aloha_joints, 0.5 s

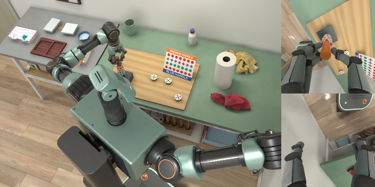R joints -46 136 124 91 -29 -37, 375 -357 153, 0 0 -100, 0 100 0, 126, tips 0 -75 146, 12 74 147, -12 74 147. L joints 4 65 108 67 -101 -169, 419 464 209, 0 0 -100, 100 -10 0, 12, tips 0 16 144, 12 -24 148, -12 -3 143. Torso joints 720. Base. Camera -185 -492 1516, 33 45 -83, 68 -72 -12
[0.069, 1.129, 1.885, 1.169, -1.764, -2.949, 0.10, 0.000, 0.016, 0.144, 0.012, -0.024, 0.148, -0.012, -0.003, 0.143, -0.808, 2.371, 2.158, 1.596, -0.502, -0.642, 1.00, 0.000, -0.075, 0.146, 0.012, 0.074, 0.147, -0.012, 0.074, 0.147, 0.720, 0.000, 0.000, 0.000]

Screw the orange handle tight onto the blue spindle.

[0.070, 1.131, 1.882, 1.167, -1.767, -2.947, 0.39, 0.000, 0.032, 0.145, 0.012, -0.032, 0.147, -0.012, -0.034, 0.147, -0.809, 2.370, 2.156, 1.598, -0.501, -0.645, 1.00, 0.000, -0.075, 0.146, 0.012, 0.074, 0.147, -0.012, 0.074, 0.147, 0.720, 0.000, 0.000, 0.001]
